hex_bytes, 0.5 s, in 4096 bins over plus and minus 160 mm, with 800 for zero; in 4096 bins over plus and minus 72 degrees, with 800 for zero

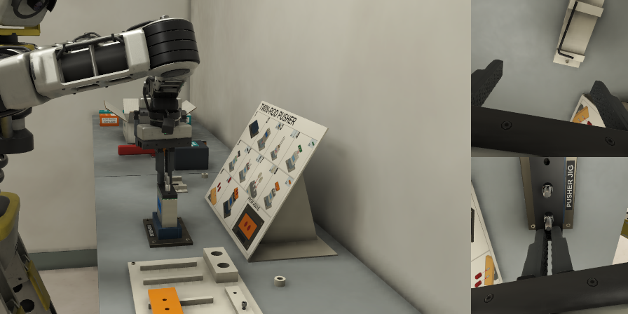R -148 320 1174, 1 100 0, -90 1 -44, 7. L -197 294 1461, 0 100 0, 97 0 26, 110. Base. Camera 436, 1 22 98, 100 -3 0

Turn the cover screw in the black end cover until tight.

7FF7FB8027F87FAD38D8E80080080080080080000B800800800
